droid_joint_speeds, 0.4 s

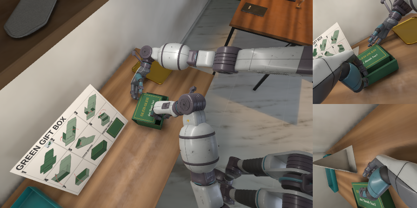R joints 59 17 -37 34 98 -89 37, 763 -97 76, -54 84 0, 47 29 -83, 42, tips 22 27 153, 30 88 154, 6 91 154. L joints 29 11 -46 112 -10 -99 56, 571 -37 72, 2 0 -100, -97 -23 -2, 5, tips 22 -47 151, 30 -72 153, 6 -73 152. Torso joints 563. Base. Camera 415 285 830, 26 -43 -87, -89 -46 -3

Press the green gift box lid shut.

[0.01, -0.01, 0.00, -0.03, 0.00, 0.00, -0.02, 0.66, 0.000, 0.000, 0.000, 0.000, 0.000, 0.000, 0.000, -0.004, -0.001, -0.08, 0.13, -0.31, 0.17, -0.58, 0.18, 0.24, 0.81, -0.003, 0.030, 0.005, 0.000, -0.027, 0.005, 0.000, -0.020, 0.005, 0.000, 0.000, 0.000, 0.000]
